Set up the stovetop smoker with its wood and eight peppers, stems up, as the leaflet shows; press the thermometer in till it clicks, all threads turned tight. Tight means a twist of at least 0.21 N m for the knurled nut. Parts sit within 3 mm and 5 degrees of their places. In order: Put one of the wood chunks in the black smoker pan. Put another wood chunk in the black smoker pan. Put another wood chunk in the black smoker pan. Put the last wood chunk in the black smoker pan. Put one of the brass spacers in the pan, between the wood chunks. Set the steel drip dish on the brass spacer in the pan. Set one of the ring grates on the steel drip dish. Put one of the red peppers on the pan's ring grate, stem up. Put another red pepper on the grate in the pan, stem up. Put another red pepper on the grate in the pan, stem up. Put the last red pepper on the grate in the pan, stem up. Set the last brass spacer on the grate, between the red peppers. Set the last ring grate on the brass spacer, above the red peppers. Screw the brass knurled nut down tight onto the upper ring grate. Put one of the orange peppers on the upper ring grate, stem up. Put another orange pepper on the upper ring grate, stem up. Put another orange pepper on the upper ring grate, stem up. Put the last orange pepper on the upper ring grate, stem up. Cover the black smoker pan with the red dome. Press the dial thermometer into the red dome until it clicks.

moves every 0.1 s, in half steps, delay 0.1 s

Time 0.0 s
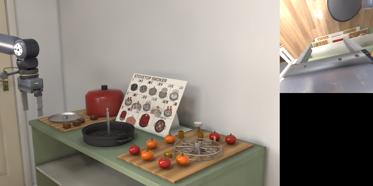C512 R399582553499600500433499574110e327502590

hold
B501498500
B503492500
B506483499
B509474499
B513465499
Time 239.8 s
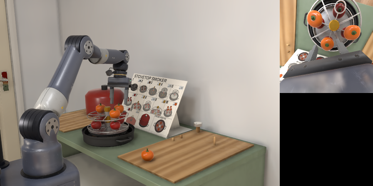C512 R471597659492597476405500531062e437525600

R500450496
R500474498
hold
hold
hold
hold
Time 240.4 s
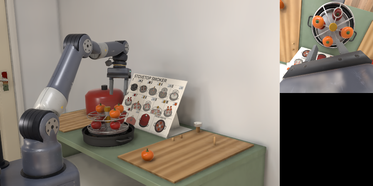C512 R471590660492597476405500531062e437524599

B500506500
B500516500
R496498500 B500528500
B499538501
B499547501
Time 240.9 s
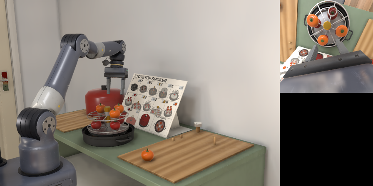C512 R462590670492597476405500531062e430524607

B499555501
B499561501
B499564501
B499566501
B499566501
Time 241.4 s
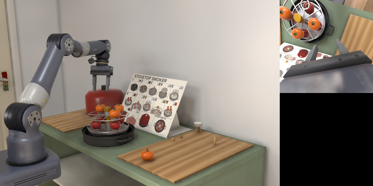C512 R439590696492597476405500531062e408524632

B499564501
B499557501
B499550501
B500542501
B500533501
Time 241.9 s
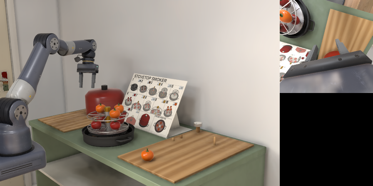C512 R420590717492597476405500530062e388524655

B500521501
B500510500
hold
hold
hold
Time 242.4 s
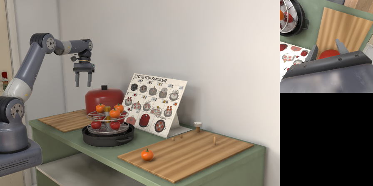C512 R418590720492597476405500530062e384524659

hold
hold
hold
R500484496
R501466494
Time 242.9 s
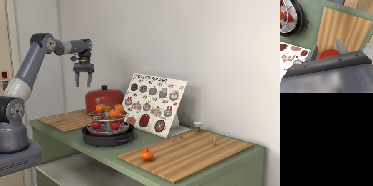C512 R418588720492597476405500530062e384524659

R507452487
R520450474500500500504
R545458444498500500500
R568470416496500502500
R581484401496500502500
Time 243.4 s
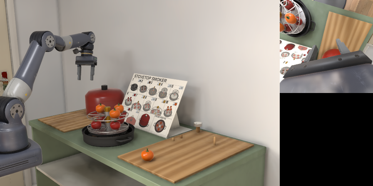C512 R429578706491596474405500530066e387520652

R583494399496500502500
R583498399
R583498399496500500500
R580500397494500499500
R580504397494500499503
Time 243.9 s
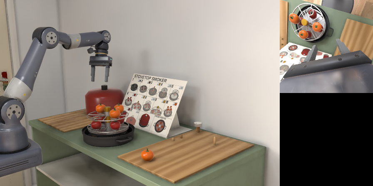C512 R450578682490595471405500530066e394517640

R578510393496500500500
R576514392496500502500
R570520392
R566524394496500500500
R564528387494500499500
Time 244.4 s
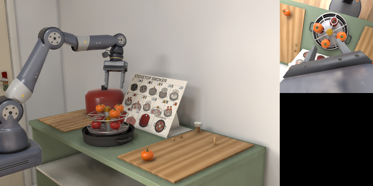C512 R470583653489594468405499531069e403517630

R560532391
R556538389496500500500
R552540388496500500503
R548544390496500500500
R544548390494500499500
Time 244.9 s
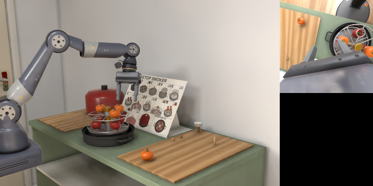C512 R485594623488593465405499531072e413521620

R542552391
R540552391496500500500
R540554389496500500500
R540554391496500500500
R540554391496500502500
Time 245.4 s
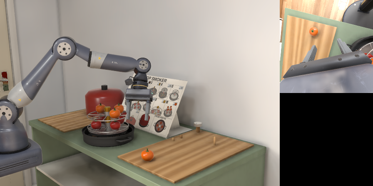C512 R497610590487592462405499531072e423529609

R537554397496500500500
R532560411496500500500
R522558434
R513550463
R503536486
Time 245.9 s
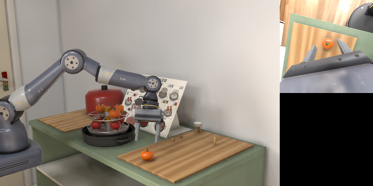C512 R504625572486591460405499531072e433541600

R500518500
hold
hold
hold
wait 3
R496498504
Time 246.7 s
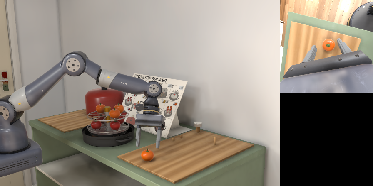C512 R504626572487591460405500531072e433542600

hold
hold
hold
R494512501
R492526503
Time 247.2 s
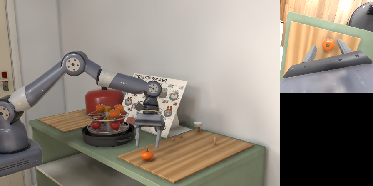C512 R503628573487591460405500531072e433542600

R494538501
R498540500
R498534500
R498524500
R498512500
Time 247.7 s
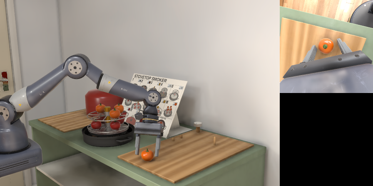C512 R503637573487591460405500531072e435546600

hold
hold
R498498500498500500473
hold
R498498502
hold
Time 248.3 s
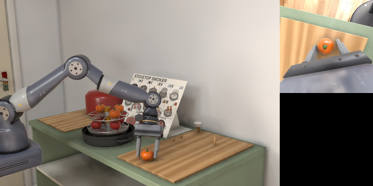C512 R503637573487590459405500531054e435546600

hold
hold
hold
hold
R498482500
R496464502
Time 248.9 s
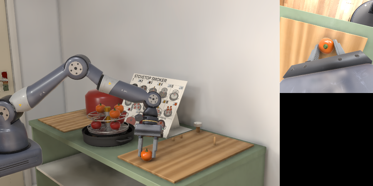C512 R503635573487590459405500531048e435545600

R482446516
R467436535
R446434561
R428442580
R419450591
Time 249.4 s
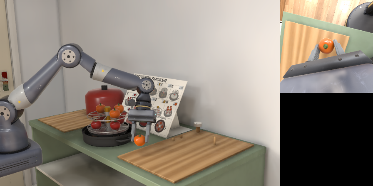C512 R492621585487590459405500531048e424530606

R415454595502500500500
R415458593
R413456595
R417458593
R415458595
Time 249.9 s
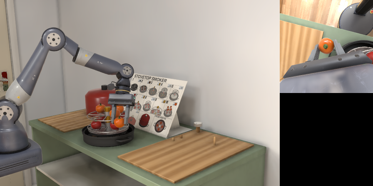C512 R470609611488591459405501531048e405515616

R415458593
R415458595
R419466591
R426478584
R444500563
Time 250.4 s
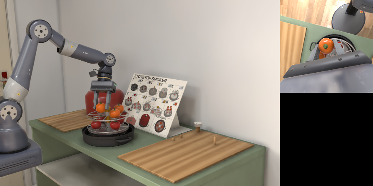C512 R448600635488590459405501531048e390508622

R464520541
R482532520
R493532505
R500518500
hold
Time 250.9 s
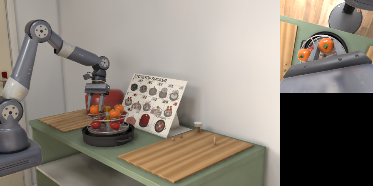C512 R443606641487590459405500531048e390509626

hold
hold
hold
hold
R500500496
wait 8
R500506498
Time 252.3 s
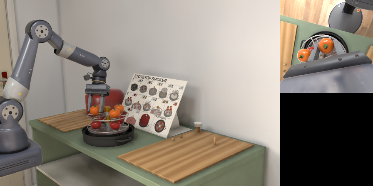C512 R444606640487591460405500531048e390509625

R502514496
R502518496
R500516498
R498508498
hold
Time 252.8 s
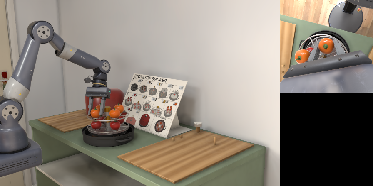C512 R444610640487590459405500531048e392510626

hold
R500500498500500500514
hold
hold
hold
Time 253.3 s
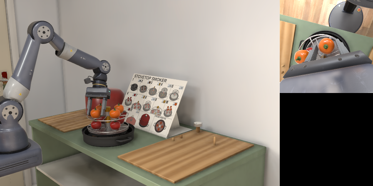C512 R444610640487590459405500531062e392510626

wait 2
R498484500
R498466500500500500497
R497446506500496500500
R498434518500490500500
R498428548498474500500
